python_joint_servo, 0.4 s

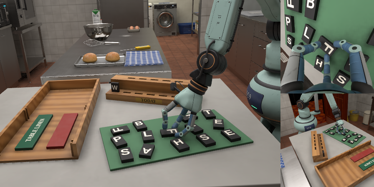R joints -35 39 115 -104 17 -49, 474 262 29, 48 3 -88, -87 -5 -48, 40, tips 0 -27 147, 25 13 146, -25 13 146. Torso joints 311. Base. Camera 594 1052 481, -2 -93 -37, -100 4 -4
arm.servo_j([-0.603, 0.678, 2.015, -1.807, 0.305, -0.861])
arm.gripper.move(0.040)
arm.move_thumb(0.000, -0.027, 0.147)
arm.move_index(0.025, 0.013, 0.146)
arm.move_middle(-0.025, 0.013, 0.146)
torso.move(0.311)
base.move(0.000, 0.000, 0.000)

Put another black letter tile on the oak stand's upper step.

arm.servo_j([-0.602, 0.661, 2.014, -1.741, 0.300, -0.931])
arm.gripper.move(0.036)
arm.move_thumb(0.000, -0.026, 0.147)
arm.move_index(0.023, 0.013, 0.147)
arm.move_middle(-0.023, 0.013, 0.147)
